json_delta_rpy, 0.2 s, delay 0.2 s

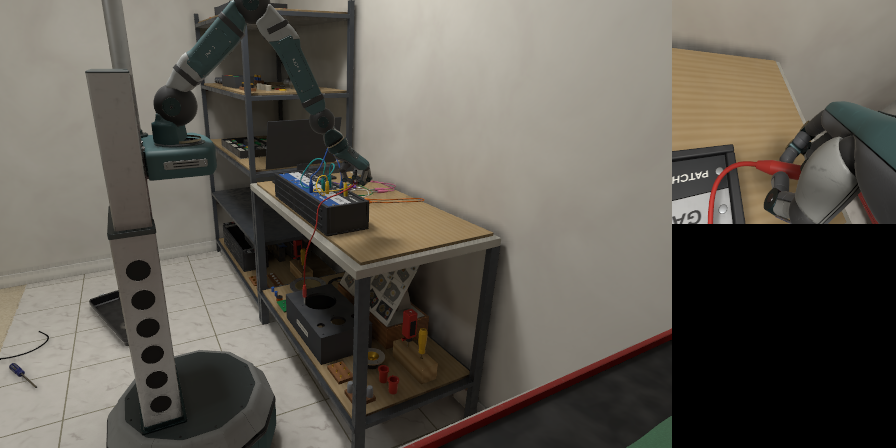R 560 -130 962, 8 28 -96, 75 -65 -13, 3, tips 17 34 107, 18 58 108, 7 45 63. Base. Camera -73 -1338 1339, 40 85 -35, 91 -42 0

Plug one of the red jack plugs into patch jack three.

{"arm": {"position": {"x": 31.2, "y": 3.9, "z": -14.6}, "rotation": {"roll": 0.5, "pitch": -2.8, "yaw": -0.2}, "grip": 0.00}}
